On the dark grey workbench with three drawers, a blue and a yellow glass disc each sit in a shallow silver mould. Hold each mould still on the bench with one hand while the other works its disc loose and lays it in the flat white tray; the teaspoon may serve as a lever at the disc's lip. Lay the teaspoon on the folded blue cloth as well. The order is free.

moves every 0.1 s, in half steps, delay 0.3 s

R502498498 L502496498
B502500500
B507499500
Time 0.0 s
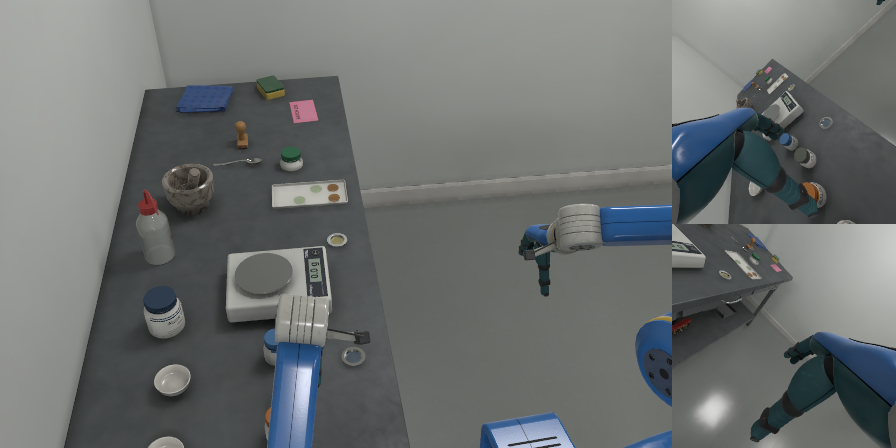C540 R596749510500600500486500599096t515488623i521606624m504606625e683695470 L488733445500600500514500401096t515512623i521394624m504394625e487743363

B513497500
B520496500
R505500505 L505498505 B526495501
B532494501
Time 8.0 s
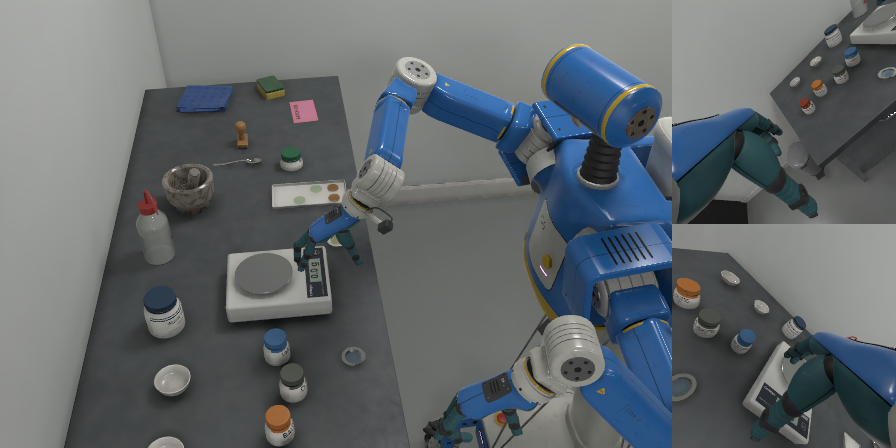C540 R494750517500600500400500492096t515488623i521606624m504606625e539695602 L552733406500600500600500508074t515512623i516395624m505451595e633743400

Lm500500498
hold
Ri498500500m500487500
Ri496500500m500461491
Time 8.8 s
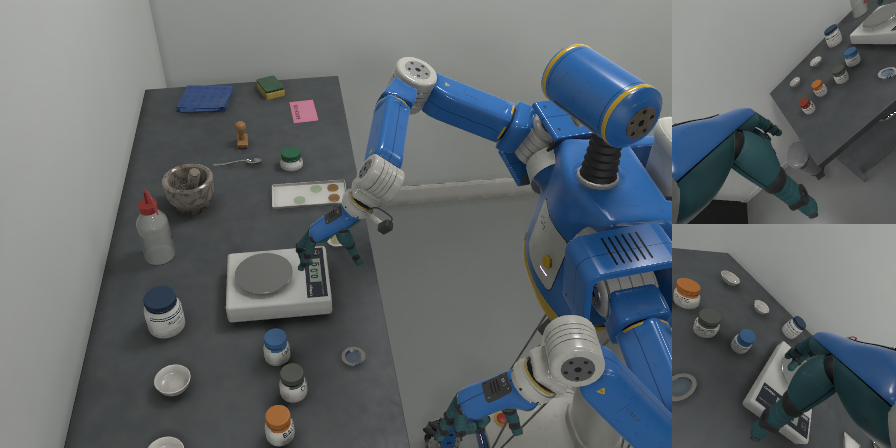C540 R494750517500600500400500492082t515488623i517606624m504565614e539695602 L552733406500600500600500508072t515512623i516394624m506456574e633743400

hold
Rm500500498
R502498500t500509501i500491501 L499500510502500500500t500491502i500509502
R504502496496496500500t500511501i500489501 L487510527508502499500t500488501i500511501
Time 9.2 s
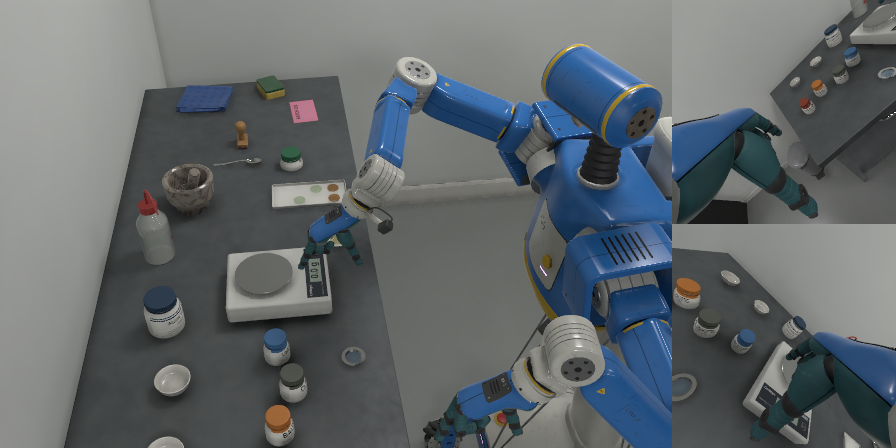C540 R494749517500600500400500492072t515488623i516605624m506543576e539695602 L552733406500600500600500508072t515512623i516394624m506456574e633743400

R507508493490492499500t500514501i500486501 L475522545516506500500t500487501i500513501
R509514489486490500500t500512500i500487500 L465534562522508499500t500489500i500511500
R510514485486490500500t500513500i500487500 L459542574529508497500t500491500i500505500
R512516483486488500500t500513500i500488500 L457544578530508497500t500496500i500504500
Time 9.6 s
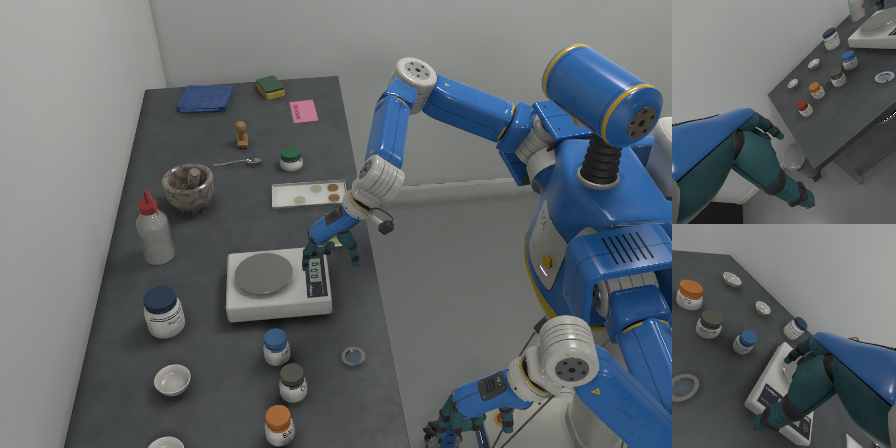C540 R494751516501600497401500490054t515499624i516593625m506544575e539697603 L549736410501600506600499506054t515501625i516407625m506456574e632743400

R512516483484488498500t500512500i500488500 L455544577530508499500t500499500i500501500
R512516483484488498500t500510500i500488500 L455544579528508499500t500491500i500511500m500500498
R510514483484488498500t500509500i500488500 L457542580528508499500t500498500i500503500m500500499
R512516483484488500500t500509500i500493500 L457544580530510499500t500488499i500512499m500500498
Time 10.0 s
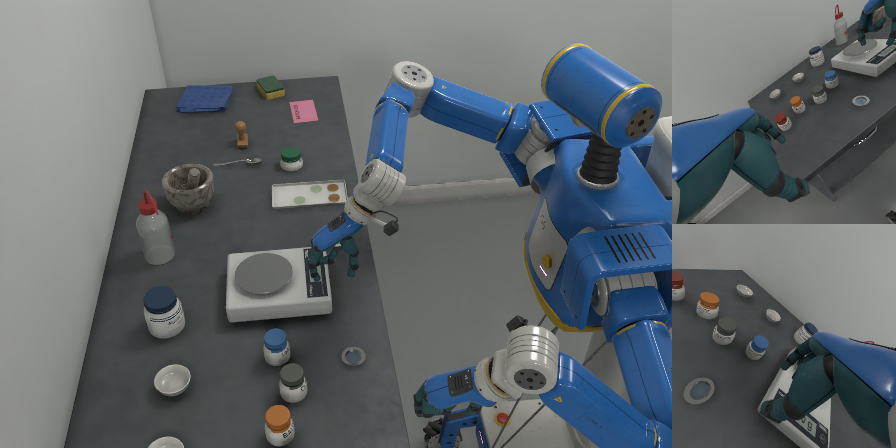C540 R496754513501599489402499483033t515513624i516579625m506544575e538699605 L541744424504597524600496500044t515493625i516413625m506456574e629745400

R512516483484490500500t500509500i500495500 L455544579530510499500t500503500i500496500m500500501
R510516483484490498500t500504499i500494499m500500499 L455544577530508499500
R510516483484488498500t500501500i500498500m500500499 L455544579530508499500
R510516485484488500500t500506498i500494498 L455546579530508499500
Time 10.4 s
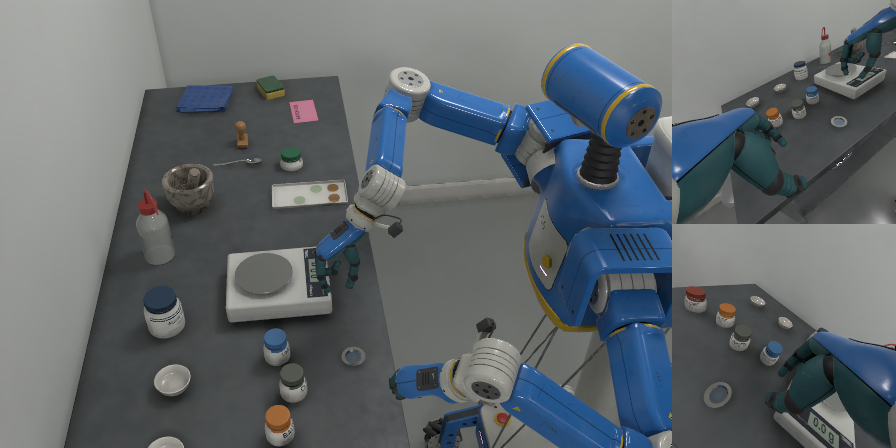C540 R498758508503597478403498475016t515524625i516567625m506543574e537705608 L532753441507590542600495493031t515485624i516422625m506456573e623750401

R512516485484488500500t501517495i502485495m500500497 L455544579530508499500
R512516483484488500500t500501500i500499500m500500501 L455546579530508499500
R512516481484488498500t501505499i501495499m500500499e498522504 L455546579530508499500
R512516481486488498500t499492503i498510503m500500502e498524504 L457546580529508497500
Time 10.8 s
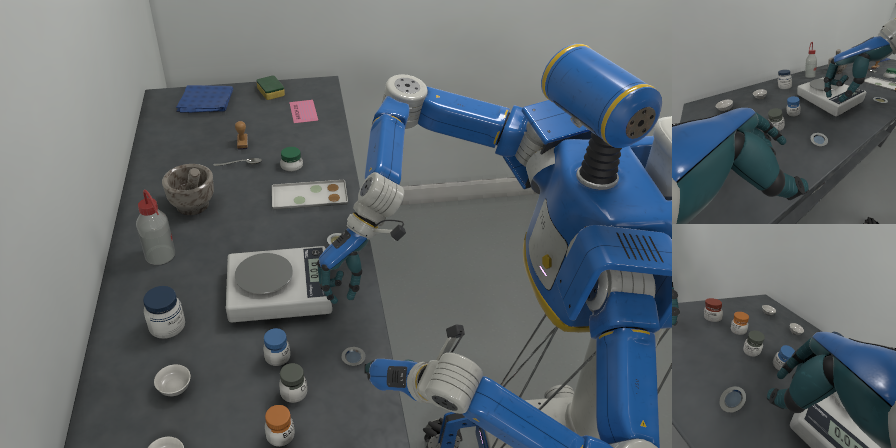C540 R500762504507594467406495467002t516534622i516557623m506543573e536712611 L521764459512578562599496486040t515491625i516415626m506456574e611762406

R512518481486490500500e496530500 L457546580529508497500
R515524478488492501500 L457548580528508499500
R515524476490494499500 L459546572526506499500
R513524477494496499500i500501500 L469544559520504498500
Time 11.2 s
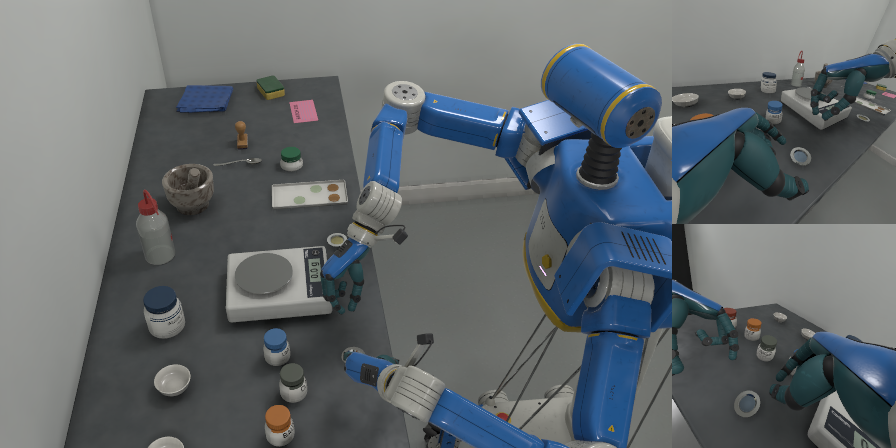C540 R502766499510590458409491460006t515532624i515561625m506543574e536717612 L512773476518563576598498479041t515491625i516415626m506456574e601774415

R510518483496496500500 L479534540512502499500
R507508491 L492518521
hold
L502496502500500502500
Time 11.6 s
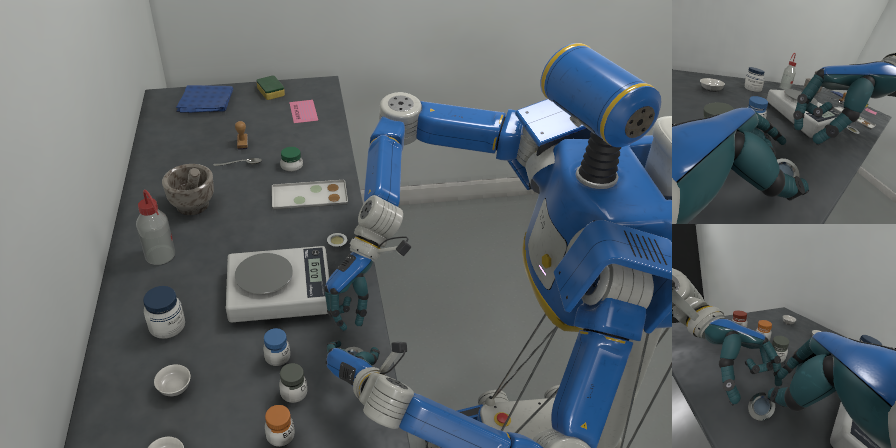C540 R504770494512588454410490457009t515529625i515563625m506544574e535722610 L505781487522551583597500475041t515491625i516415626m506456574e596782424

hold
hold
hold
hold
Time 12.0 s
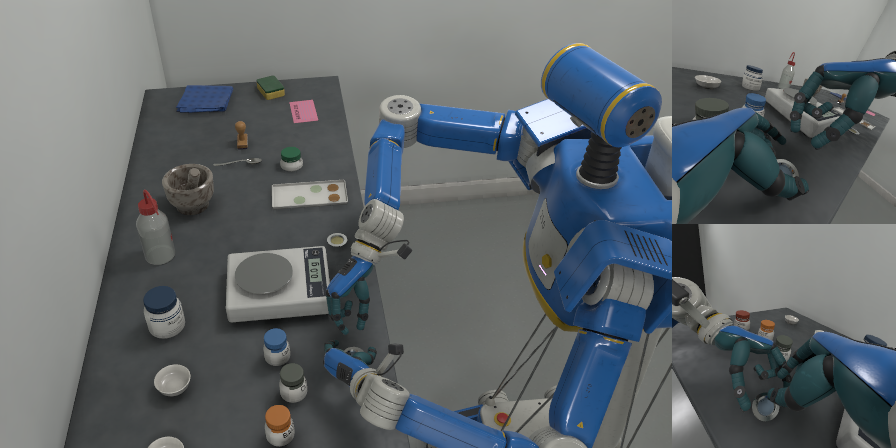C540 R505771493513588454411490456009t515529625i515564625m506544574e535723609 L504783489521550584597501475041t515491625i516415626m506456574e595784426

L504496502
R504494504 L506494503
hold
hold
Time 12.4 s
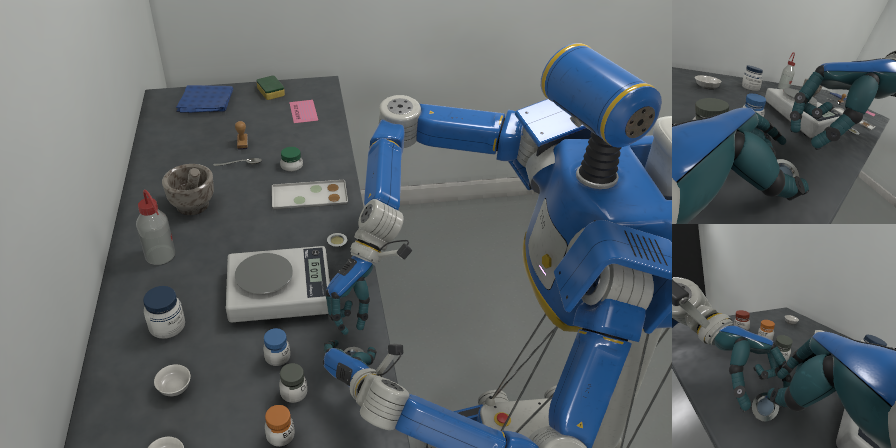C540 R504771493513588454411490456009t515529625i515564625m506544574e535723609 L504783489521550584597501475041t515491625i516415626m506456574e595784426

hold
R502516496 L500514502
R505536493 L500530504500500498500
R505550491 L500534504
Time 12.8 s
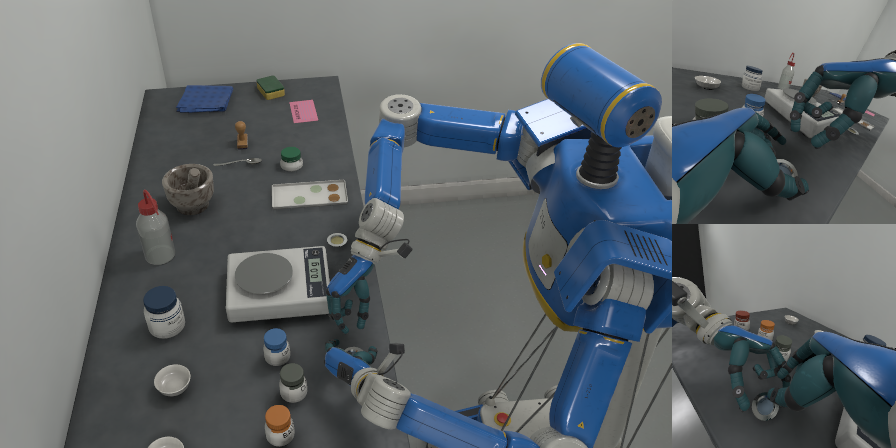C540 R505771494513588454411490457009t515529625i515564625m506544574e535723609 L505783489521550584597501475041t515491625i516415626m506456574e595784426

R503546492e497530488 L502526502
R502530496500500502500e499516494
R502508500 L502502502
hold
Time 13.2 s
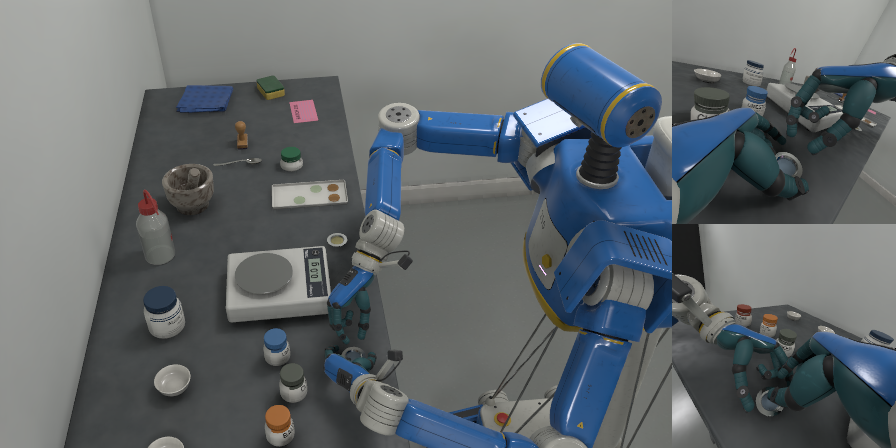C540 R505780492513588454411490456009t515529625i515564625m506544574e534729607 L504789489522550584597500475041t515491625i516415626m506456574e596786427

hold
hold
L502500502
L502504502
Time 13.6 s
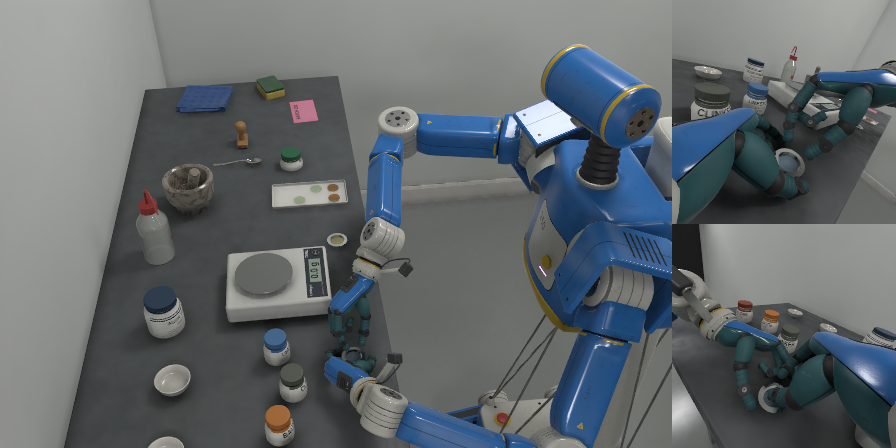C540 R505781491512588454411489456009t515529625i515564625m506544574e534729607 L504790489522550584597500475041t515491625i516415626m506456574e596786428

L504508502
L504510502
L502512502i499500500
Lt497500500
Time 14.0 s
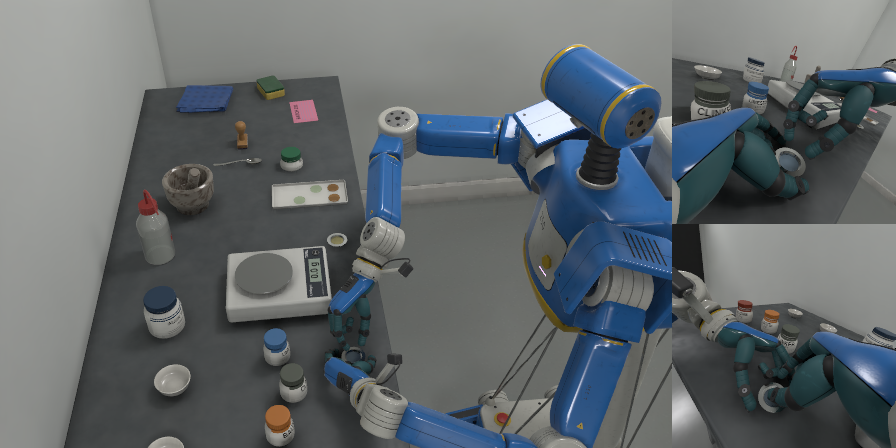C540 R505781491512588454411489456009t515529625i515564625m506544574e534729607 L504790489522550584597500475041t517491625i516415626m506456574e596786428

Lt495500499
Li497500499
Lt496496500i498504500
Lt496495500i498505500
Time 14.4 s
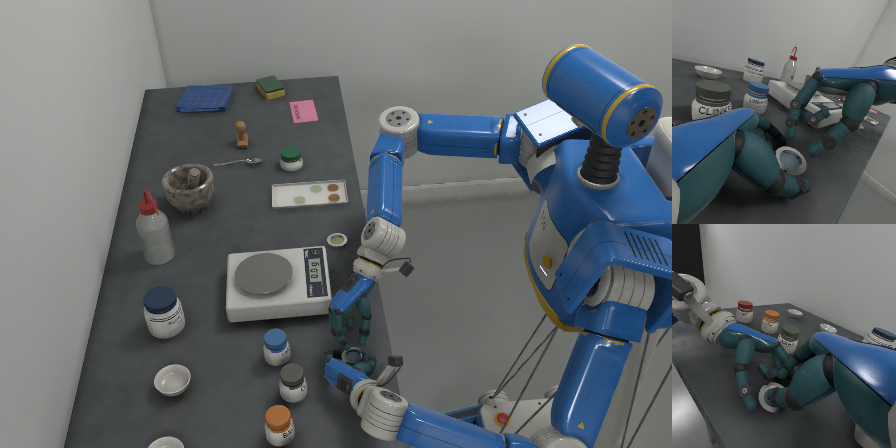C540 R505781491512588454411489456009t515529625i515564625m506544574e534729607 L504791489521549584597501475041t519491625i517415626m506456574e596787428

Lt497494500
hold
hold
Lt497501500
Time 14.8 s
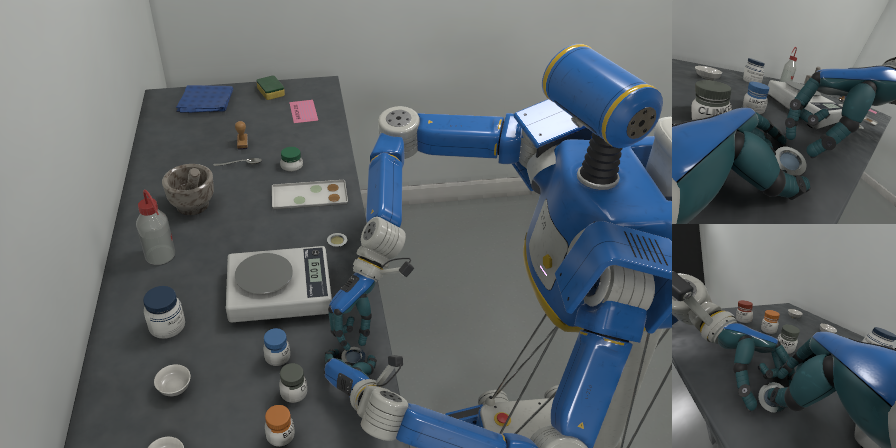C540 R505781491512588454411489456009t515529625i515564625m506544574e534729607 L504791489521549584597501475039t518490624i517416626m506456574e596787428

hold
Li499500500
Lt497496500i499504500m500500499
Lt497493500i499507500m500500497
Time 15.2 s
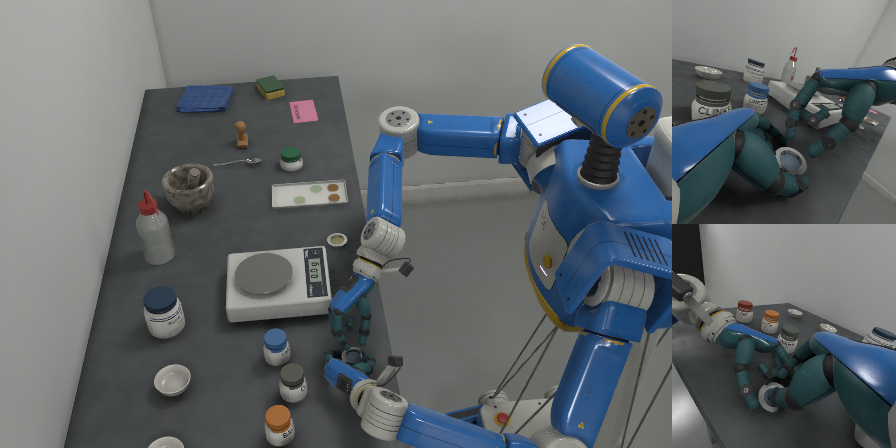C540 R505781491512588454411489457009t515529625i515564625m506544574e534729607 L504791489521549584597501475037t519488624i517416626m506456574e596787428

L504510504
Lt497494499m500500497
Lt497495499i499508499m500500497
hold
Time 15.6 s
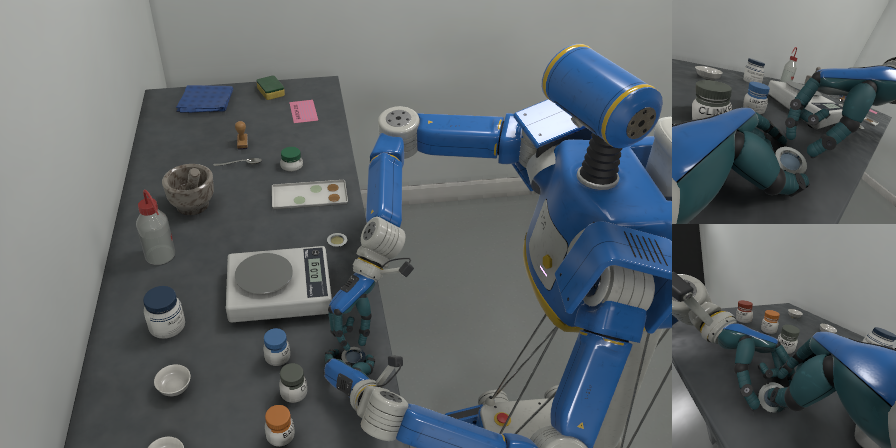C540 R505781491512588454411489456009t515529625i515564625m506544574e534729607 L504791489521549584597501475034t519485625i517417626m506456572e596787428

Lt497496500i499508499m500500497
Lt496495500i498508500m500500497
R500500500
R498512500 Lt496495499i498508499m500500497
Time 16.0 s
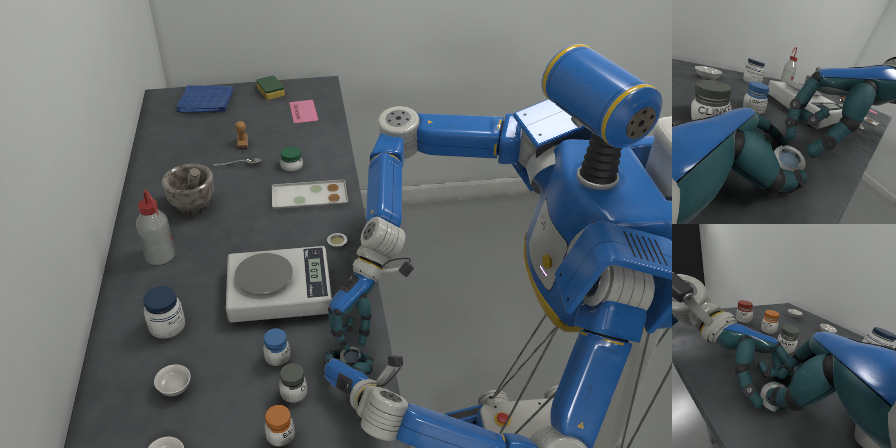C540 R505781491512588454411489456009t515529625i515564625m506544574e534729607 L504791489521549584597501475029t519482624i517420625m506456568e597787428

R496526502498502498500
R496530502 L504510502
R500524502500500500500
Lt497495499i499508499m500499499
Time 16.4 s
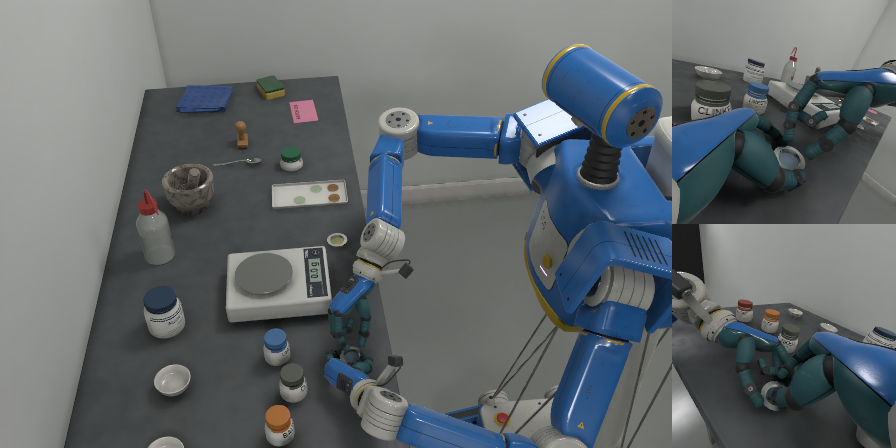C540 R505783491512588454410489457009t515529625i515564625m506544574e534731606 L504791489521549584597502475027t519481624i517421625m506456565e596787428

hold
hold
hold
hold
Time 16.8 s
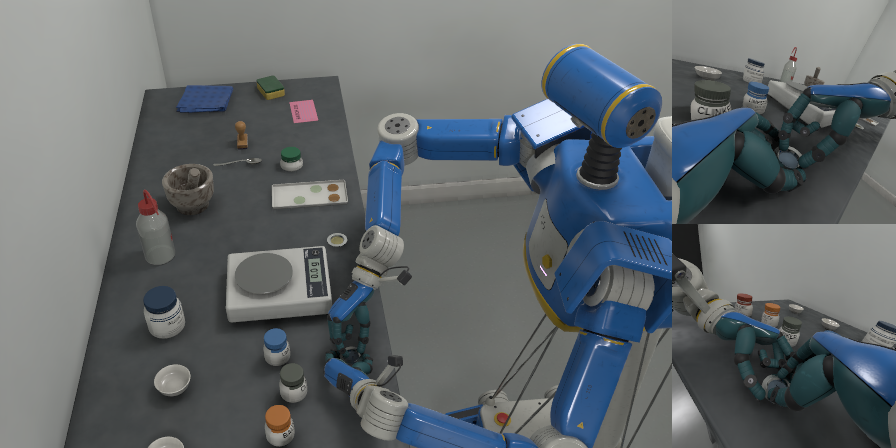C540 R505787491512588454410489457009t515529625i515564625m506544574e534734606 L504791489521549584597502475027t519480624i517421625m506455564e597787428

R498500500
hold
hold
hold
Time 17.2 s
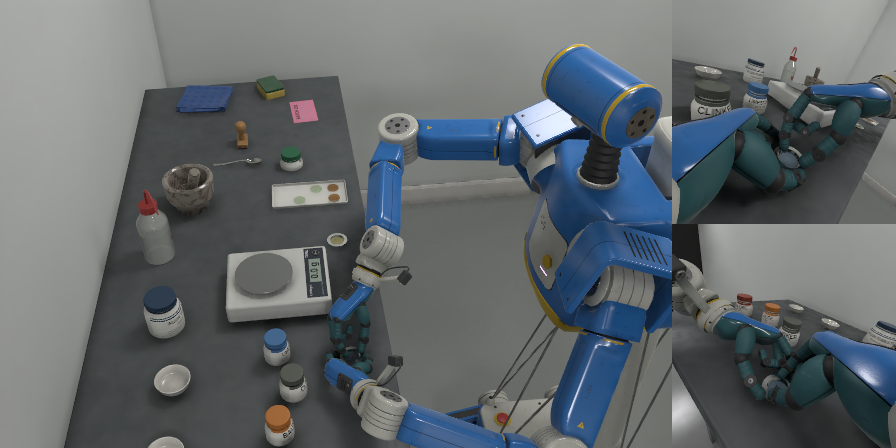C540 R504787491512588454410489457009t515529625i515564625m506544574e534734606 L504791489521549584597502475027t519480624i517421625m506455563e597787428

hold
R498500502t500501500
R498502502
hold
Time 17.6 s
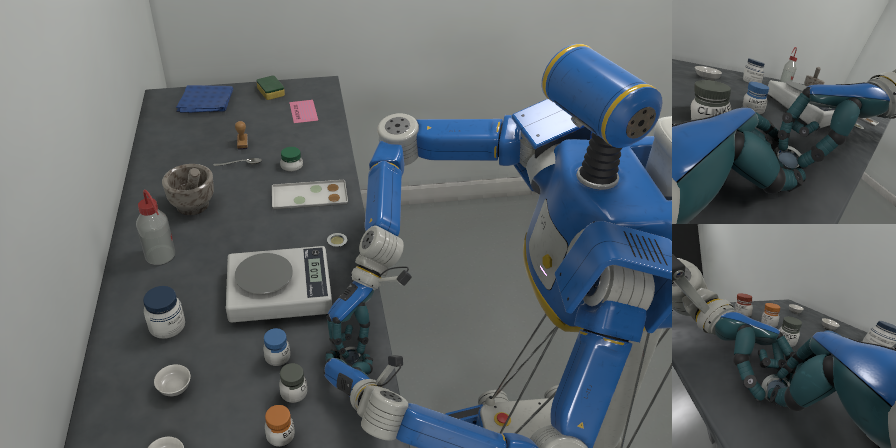C540 R504787491512588454410489457009t515529625i515564625m506544574e534734606 L504791489521549584597502475027t519480624i517421625m506455563e597787428

hold
R498502500
R496502500
Rt499500499
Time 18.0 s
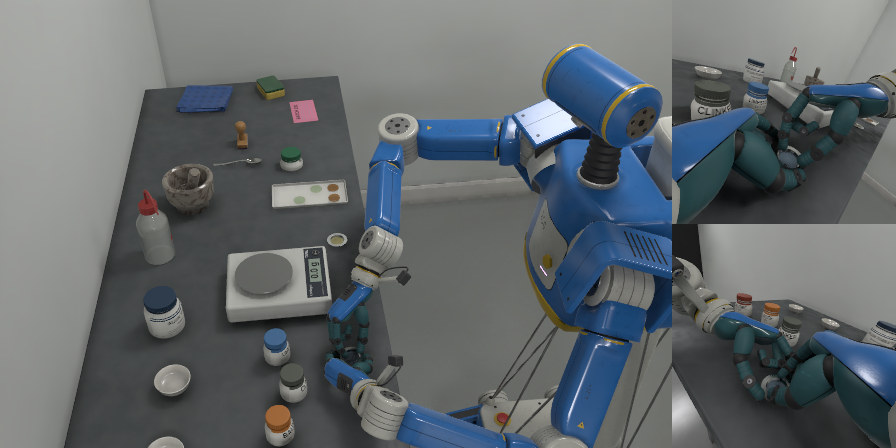C540 R504787491512588454410489457009t516530625i515564625m506544574e534734606 L504791489521549584597502475027t519480624i517421625m506455563e597787428

R498500500
R498500500
R498500500
R498500500t500500501
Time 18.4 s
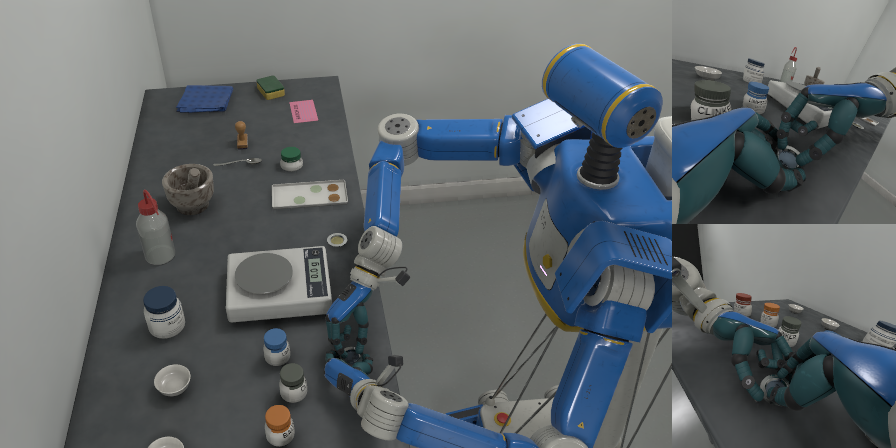C540 R504787491512588454410490457008t515530624i515564625m506544574e534734606 L504791489521549584597502475027t519480624i517421625m506455563e597787428

R498500500
R498500500
R498502500
hold
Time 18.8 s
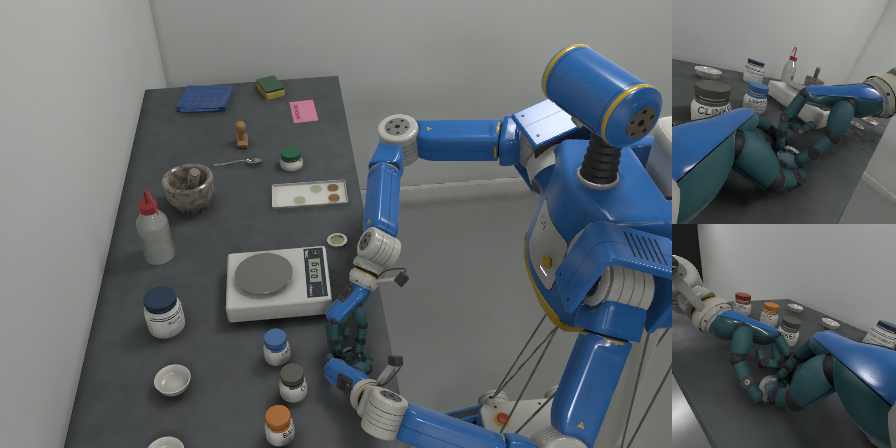C540 R503788491512588454410489457009t515530624i515564625m506544574e534734606 L504791489521549584597501475027t519480624i517421625m506455563e597787428

R498500500
R498500500
Rt500500499
R498502500
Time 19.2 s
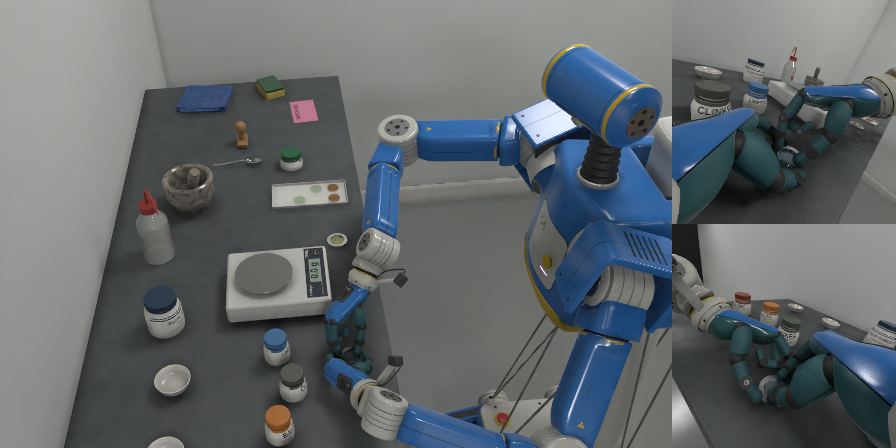C540 R503788491512588454410489457009t515530625i515563625m506544574e534734605 L504791489521549584597501475027t519480624i517421625m506455563e597787428

R496502500
hold
Rt499501500i499502501
Rt499502500
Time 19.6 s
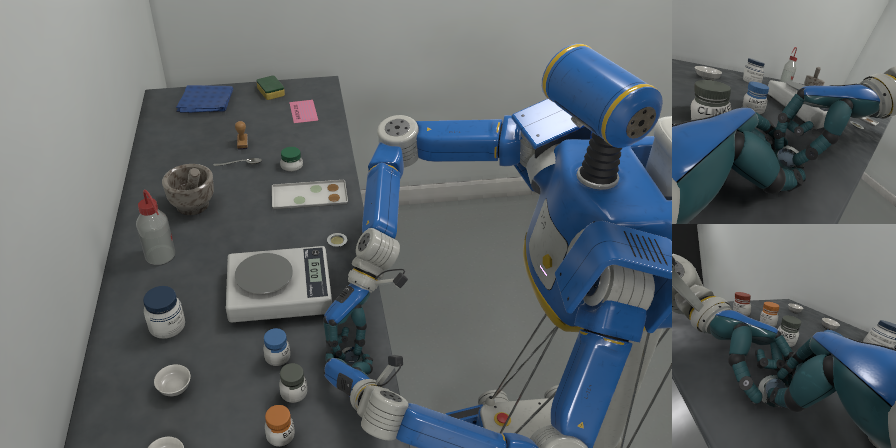C540 R502788491512588453410489457010t516529624i515563625m506544574e534734605 L504791489521549584597501475027t519480624i517421625m506455563e597787428

hold
Ri499503500 L504512502
Rt499503500
hold
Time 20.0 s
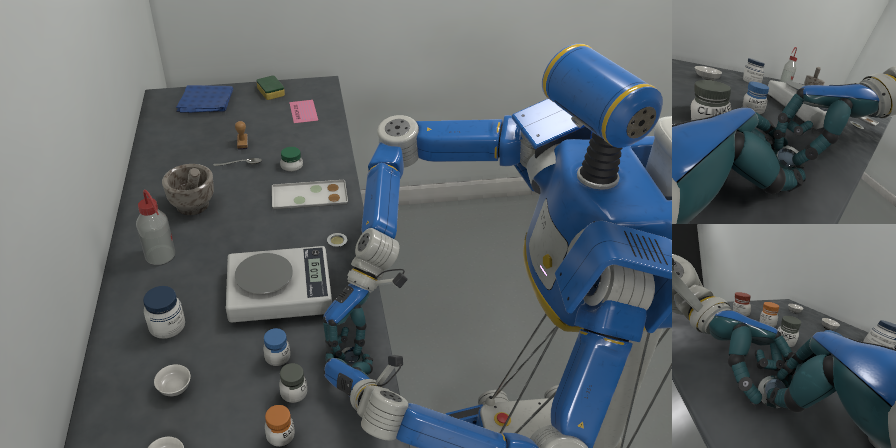C540 R502788491512588453410489457010t515528624i515563626m506543574e534734605 L504791489521549584597501475027t518480624i517421625m506455563e596787428

R498502500
R498502500t499503499i499503500
R500502500
Ri499504501
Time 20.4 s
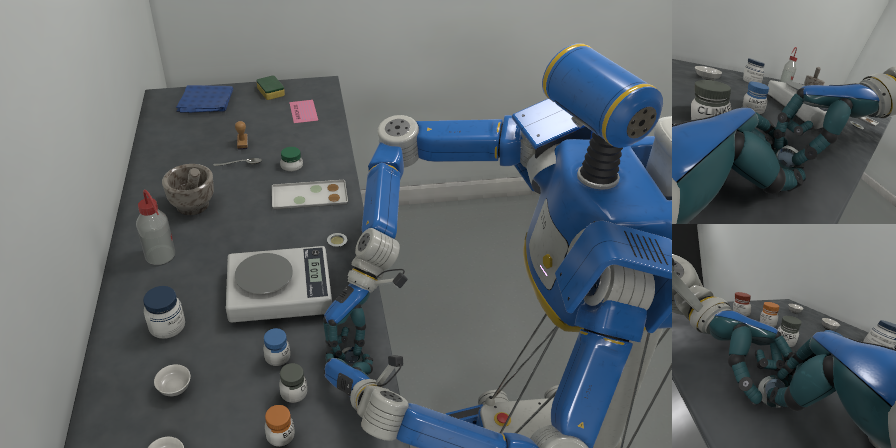C540 R502788491512588453410489457009t515529625i515563625m506544574e534734605 L504791489521549585597502475027t519480624i517421625m506455563e597787428

R500500502
R502502502
R502502502
R502502502
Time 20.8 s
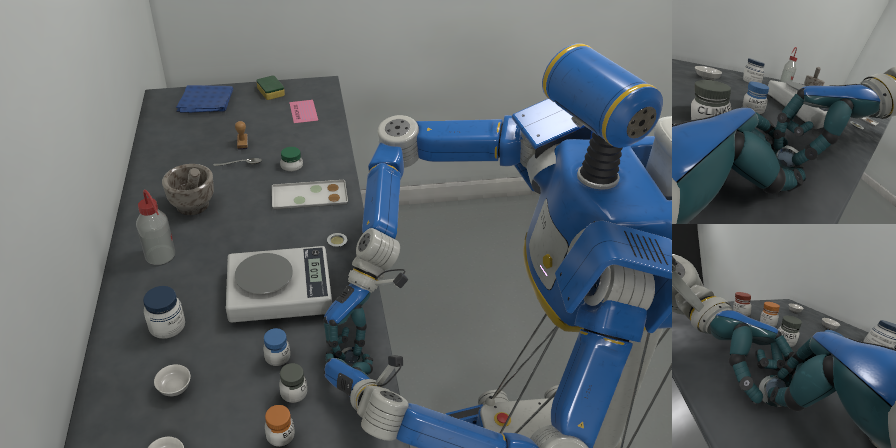C540 R503788491512588454410489457009t515530624i515564626m506544574e534735605 L504791489521549585597502475027t519480624i517421625m506455563e597787428

Ri500501500
hold
Rt499500500
Ri500499500
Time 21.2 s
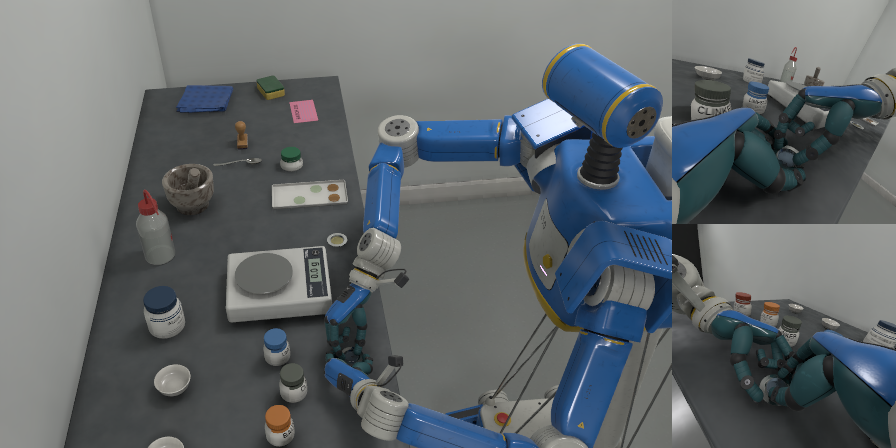C540 R503788491512588453410489457008t515531624i515566626m506544574e534735605 L504791489521549585597502475027t519480624i517421625m506455563e597787428

Rt500499500
R498502500
hold
hold
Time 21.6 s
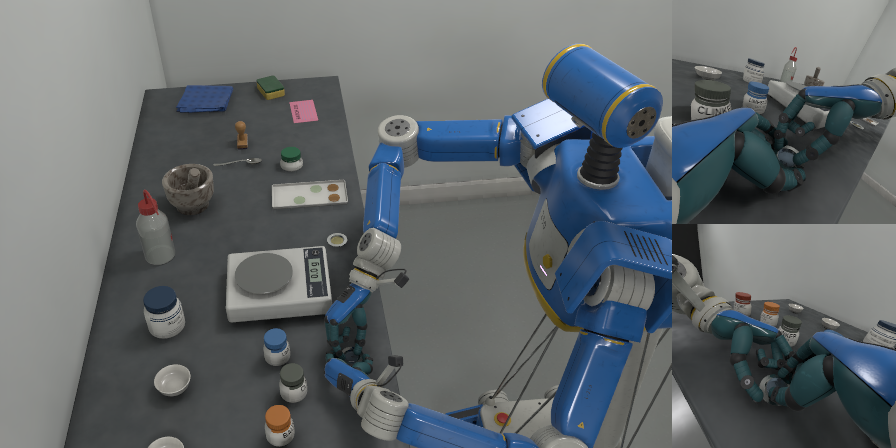C540 R503788491512588453410489457008t515531624i515565626m506544574e534735605 L504791489521549585597502475027t519480624i517421625m506455563e597787428

R498502500i500500499
hold
R498500500
R498500500i499501500
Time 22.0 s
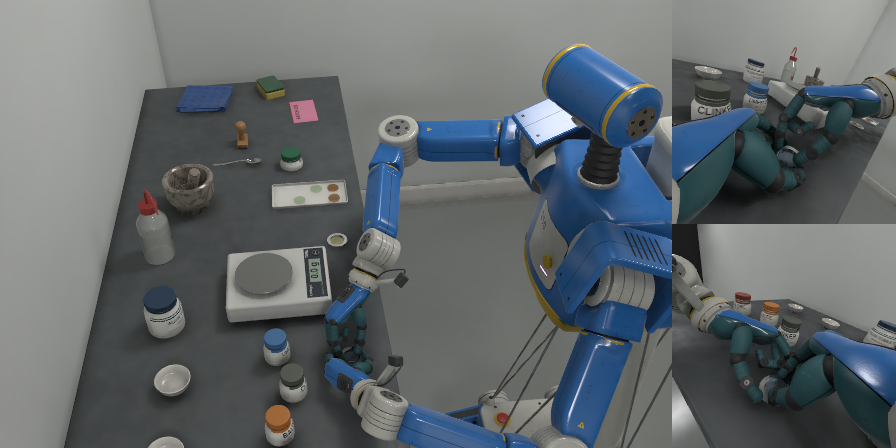C540 R503788491512588453410489457009t515530624i515564626m506544574e534735605 L504791489521549585597502475027t519480624i517421625m506455563e597787428

R498502500
Ri499501501
hold
Rt499500501i499502501
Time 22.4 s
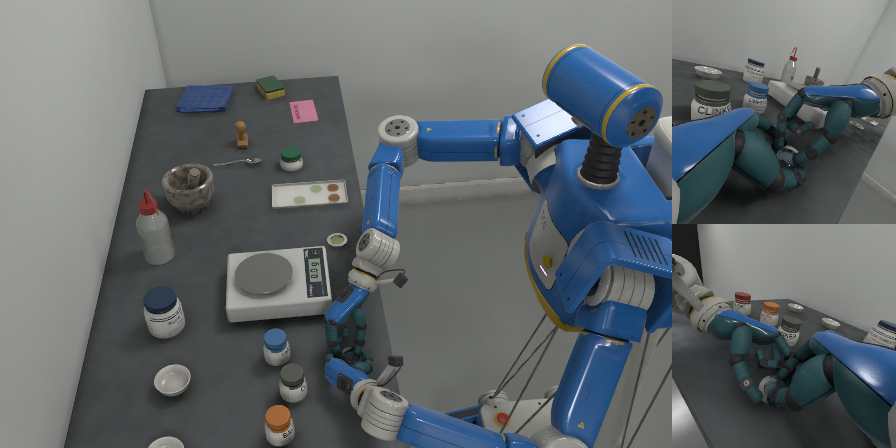C540 R503788491512588454410489457009t515529624i515563625m506544574e534735605 L504791489521549585597502475027t519480624i517421625m506455563e597787428

hold
hold
hold
hold
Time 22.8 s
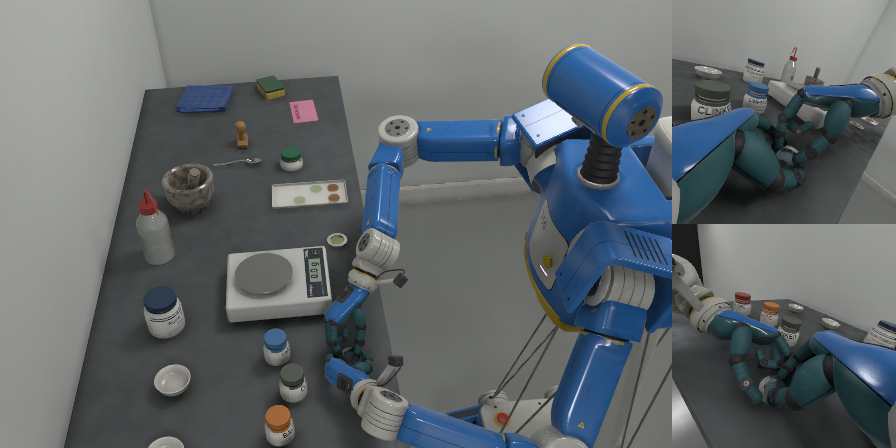C540 R503788491512588453410489457009t515529625i515563626m506543574e534735605 L504791489521549585597502475027t519480624i517421625m506455563e597787428

Rt500500499
R500502500
R502502502
hold
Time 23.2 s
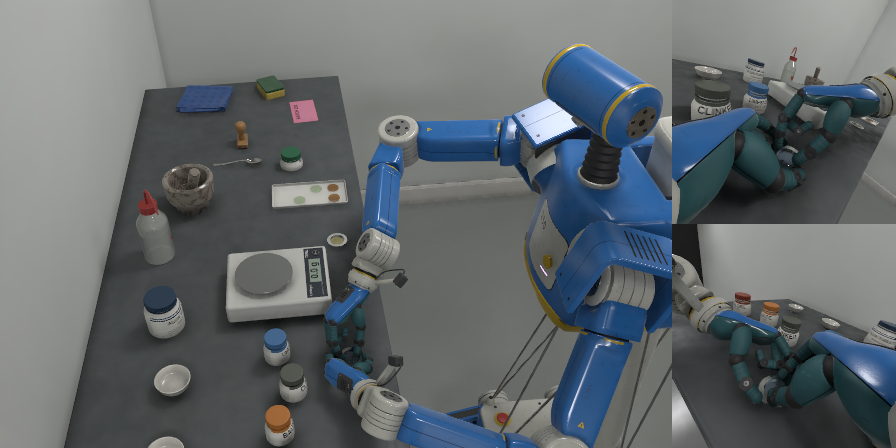C540 R503788491512588453410489457009t515530625i515563626m506543574e534735605 L504791489521549585597502475027t519480624i517421625m506455563e597787428

R504502502
Ri500501500
hold
hold
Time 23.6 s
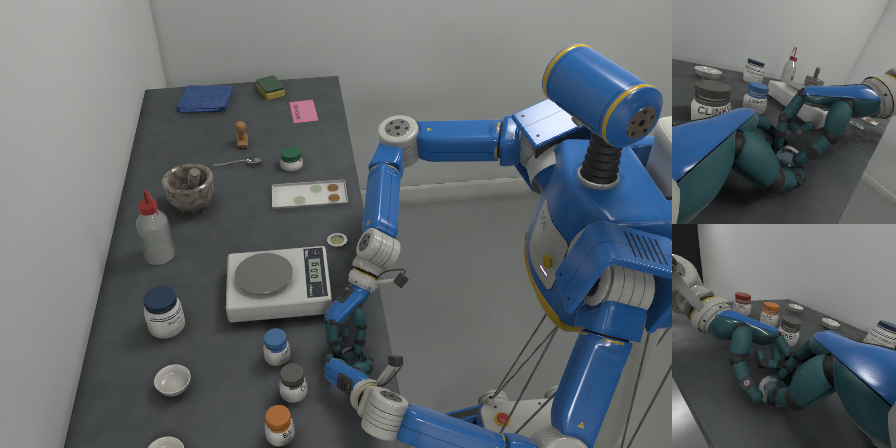C540 R503788491512588453410489457009t515530624i515564626m506543574e534735605 L504791489521549585597502475027t519480624i517421625m506455563e597787428

hold
hold
hold
Ri500500499 Lt498496500
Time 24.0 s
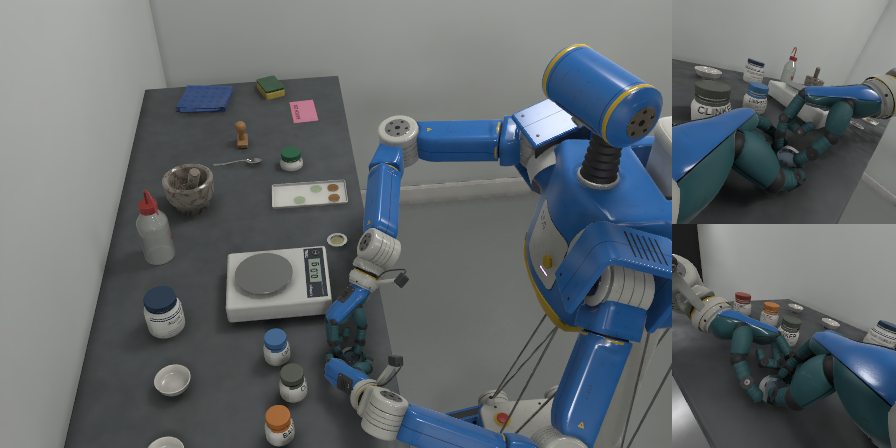C540 R503788491512588453410489457009t515530624i515565626m506544574e534735605 L504791489521549585597502475027t519480624i517421625m506455563e597787428

R500500500t499499501i500499499
hold
R500502500t500501500i500498500
R500502500t500499500i500500501
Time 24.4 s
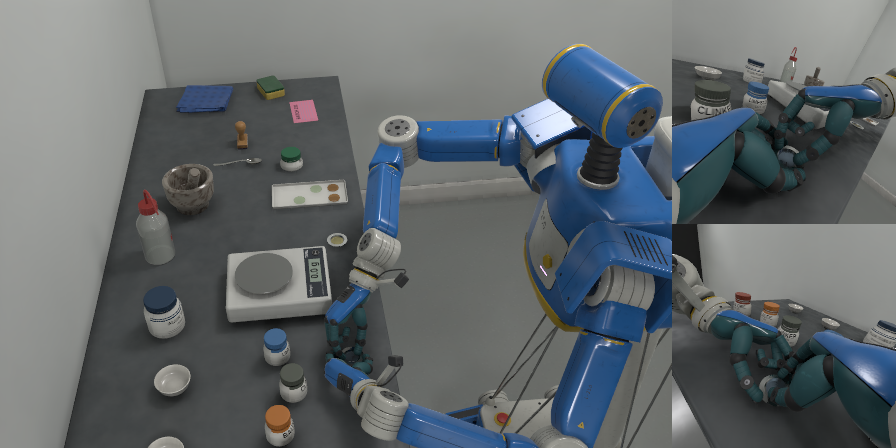C540 R503788491512588454410489457008t515530624i515564625m506544574e534735605 L504791489521549584597502475027t519480624i517421625m506455563e597787428

R498502500
hold
hold
Ri499502500
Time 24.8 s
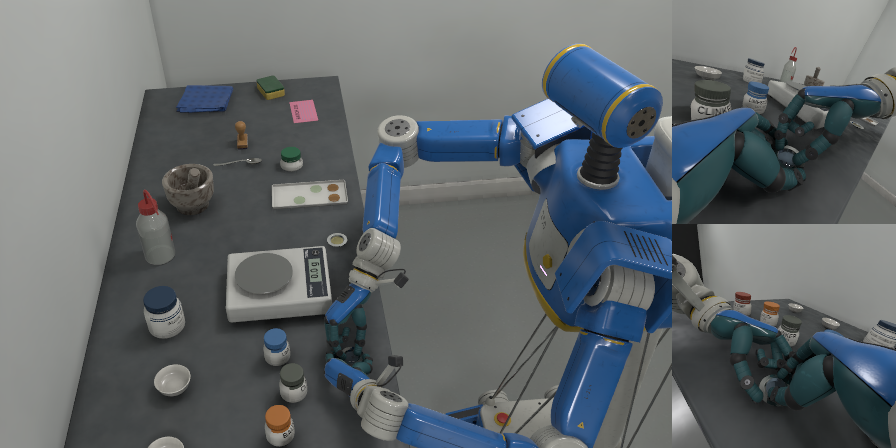C540 R503788491512588454410489457008t515530624i516563625m506543574e534735605 L504791489521549584597502475027t519480624i517421625m506455563e597787428

hold
hold
Ri499502500
hold
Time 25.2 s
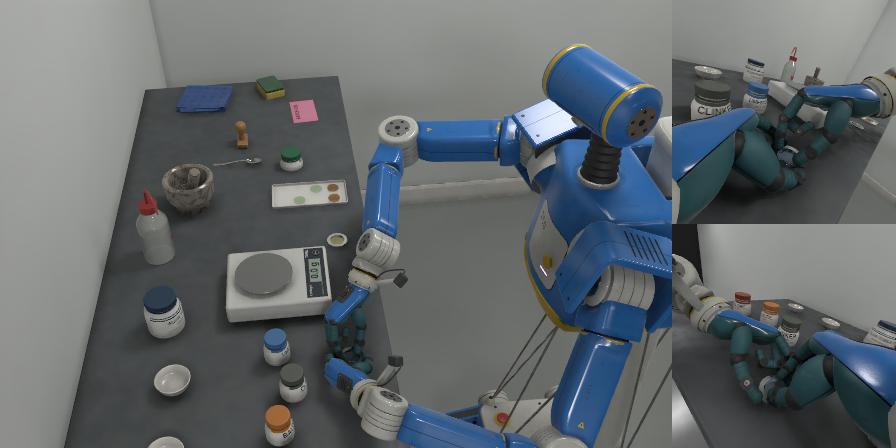C540 R503788491512588454410489457009t515530624i515563625m506543574e534735605 L504791489521549584597502475027t519480624i517421625m506455563e597787428

Rt499499500
Ri499503501
hold
Rt499500500i500497500
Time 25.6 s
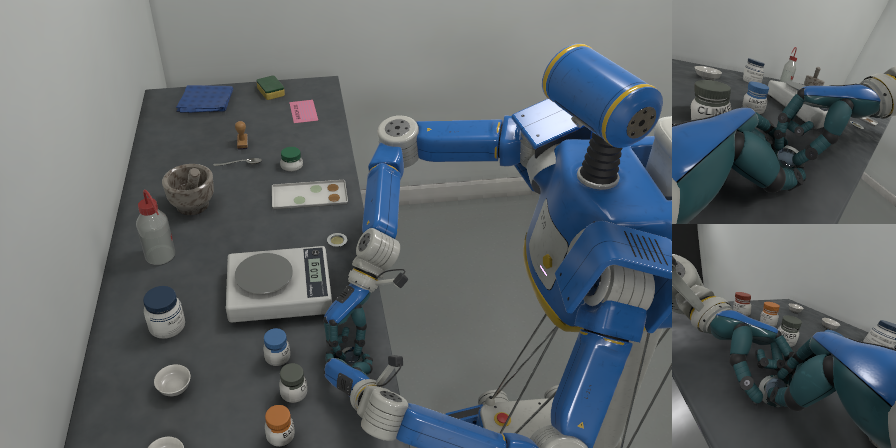C540 R503788491512588454410489457009t515530624i515563625m506544574e534735605 L504791489521549584597502475027t519480624i517421625m506455563e596787428

Ri501495500
R500502500i501494500
R500502500i501494500
Rt500501500i500494500
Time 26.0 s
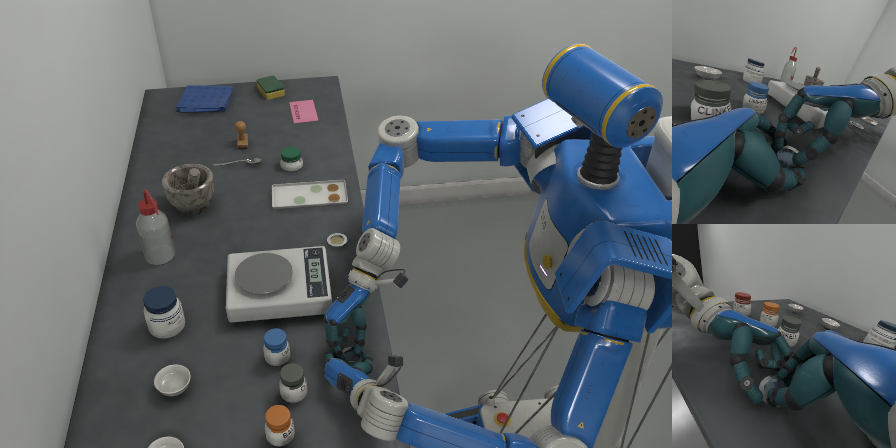C540 R503788491512588454410489457009t515529624i515563626m506544574e534735605 L504791489521549584597502475027t519480624i517421625m506455563e596787428

Ri500493500
Ri500493499
Rt501506499i501494498m500500499
Rt501510497i502492496m500500497
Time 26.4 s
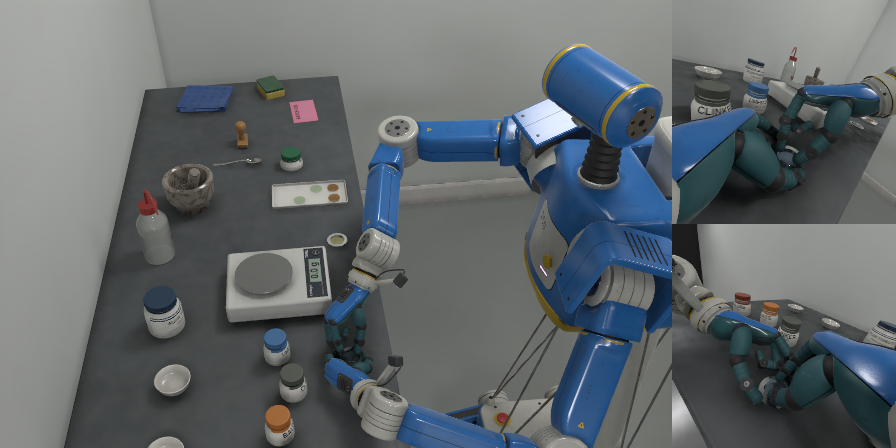C540 R502788491512588453410489457007t515529625i516558627m506544574e534735605 L504791489521549584597502475027t519480624i517421625m506455563e597787428

Rt501513496i502489495
Rt501513497m500500497
Rm500500497
Rm500500497
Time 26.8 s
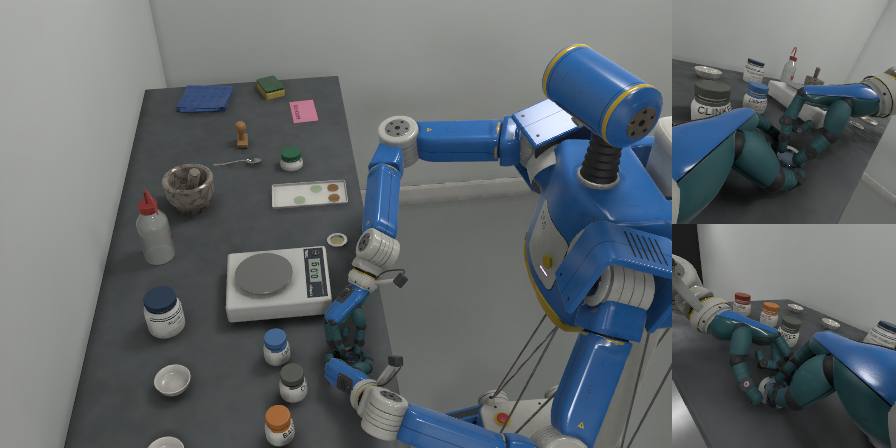C540 R502788491512588453410489457006t515529625i516556626m506544572e534735605 L504791489521549584597502475027t519480624i517421625m506455563e597787428

R500500500m500500497
R500498500
R500494500m500500497
R500490500t501511497i502490497m500500497
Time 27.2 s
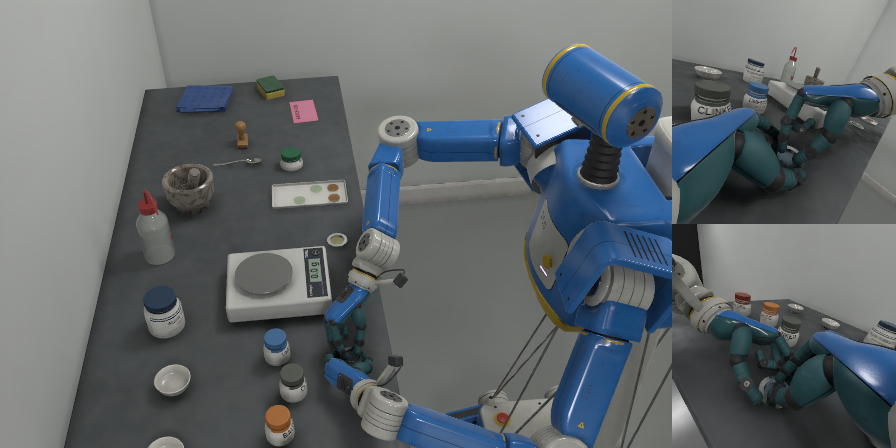C540 R503788491512588454410489457006t515529625i516556626m506544569e534735605 L504791489521549584597502475027t519480624i517421625m506455563e597787428

R500486502t501507498i501493498m500500497
R502484502i501495498m500501499 L504510502
Rm500500501
hold
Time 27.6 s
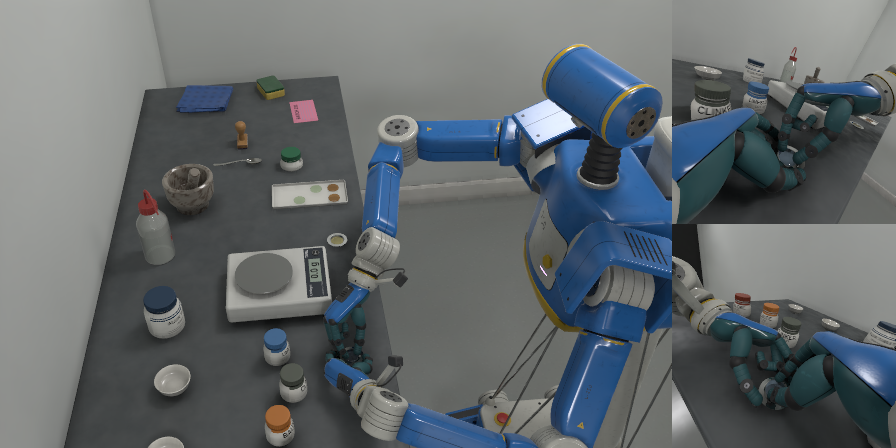C540 R502787490512588454410490457006t515529625i516556626m506544565e534734605 L504791489521549584597502475027t519480624i517421625m506455563e597787428

Rt500506499
hold
hold
R500484502 Lt498498500i499504500
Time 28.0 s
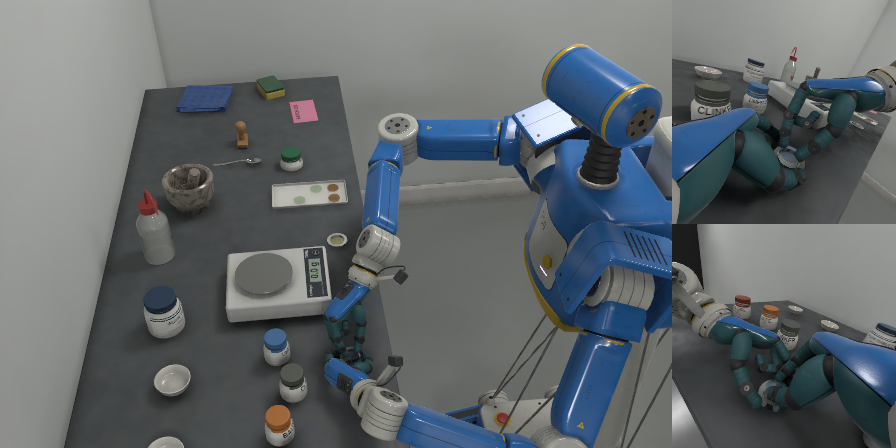C540 R503785490512588454410489457006t515529625i516557626m506544566e534733605 L504791489521549584597502475027t519480624i517421625m506455563e597787428

R500466502 Lt500501500i500501500
R497448506 Lt500502500i500498500
R497440512e501458510 L504508502t500504500i500495500
R496432520500502500500e504450517 Lt498510500i499492500m500501503
